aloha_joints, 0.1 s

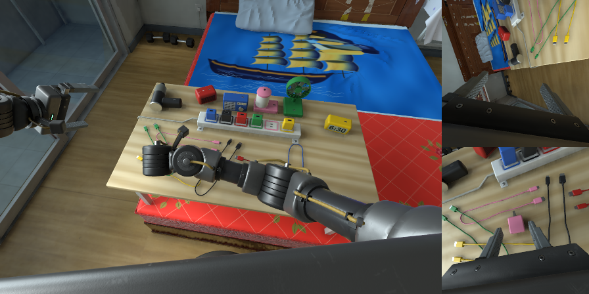R joints 38 -9 -70 80 -16 -103 -75, 508 77 820, 54 -23 -81, -39 -92 0, 54. L joints 70 71 -79 117 -33 -14 -16, 573 327 1008, 66 -43 -62, -35 55 -76, 110. Torso joints 765. Base. Head -5 57. Camera 120 -6 1448, 55 -5 -84, -9 -100 0
[1.223, 1.245, -1.376, 2.040, -0.577, -0.250, -0.280, 1.00, 0.669, -0.163, -1.218, 1.389, -0.281, -1.800, -1.310, 0.49, 0.765, 0.000, 0.000, 0.000, -0.092, 0.991]

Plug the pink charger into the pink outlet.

[1.223, 1.244, -1.375, 2.039, -0.578, -0.250, -0.280, 1.00, 0.667, -0.165, -1.210, 1.388, -0.282, -1.801, -1.316, 0.49, 0.765, 0.000, 0.000, 0.000, -0.092, 0.991]
